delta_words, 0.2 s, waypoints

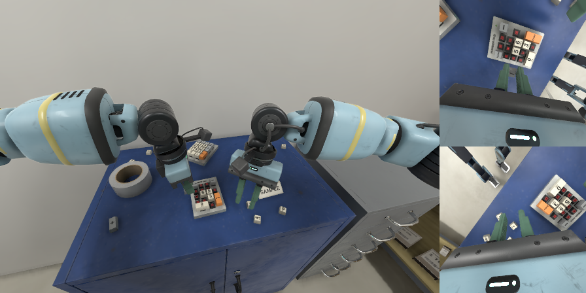R 66 363 241, -16 95 -25, -90 -4 43, 25. L -84 359 283, 16 99 5, 31 0 -95, 17. Base. Camera 434, 0 62 79, 100 0 0

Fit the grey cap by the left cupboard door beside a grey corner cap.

R right 32 down 21 near 19 ccw 11 tipright 1 L right 27 down 9 away 40 cw 3 close 2 B500500500
